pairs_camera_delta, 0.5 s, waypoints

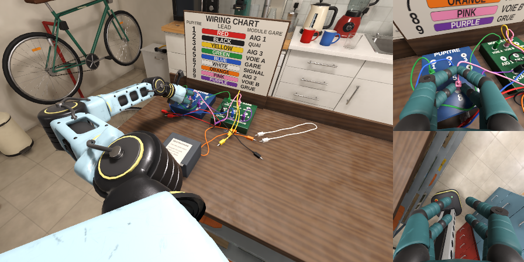R 431 384 83, 0 72 69, 18 68 -71, 25, tips 19 -20 131, 19 20 131, -19 20 131, -19 -20 131. L -29 -159 823, 57 0 82, 72 48 -50, 0, tips 19 2 130, 19 -8 131, -19 -11 130, -19 11 130. Base. Head 66 44. Camera 531, 0 -72 -69

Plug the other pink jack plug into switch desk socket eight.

R: position x=+0 y=+0 z=+0 rotation rx=+0.1 ry=+0.1 rz=-0.1 grip=+1 thumb thumb_x=+0 thumb_y=+0 thumb_z=+0 index index_x=+0 index_y=+1 index_z=+0 middle middle_x=+0 middle_y=+0 middle_z=+0 ring ring_x=+0 ring_y=+0 ring_z=+0 | L: position x=+1 y=+10 z=+11 rotation rx=-0.4 ry=-0.2 rz=+0.2 thumb thumb_x=+0 thumb_y=-24 thumb_z=-16 index index_x=+0 index_y=+36 index_z=-27 middle middle_x=+0 middle_y=+34 middle_z=-23 ring ring_x=+0 ring_y=-34 ring_z=-23 | base forward=+0 left=+0 turn_left=+0.0 | head pan=-0.1 tilt=+0.0
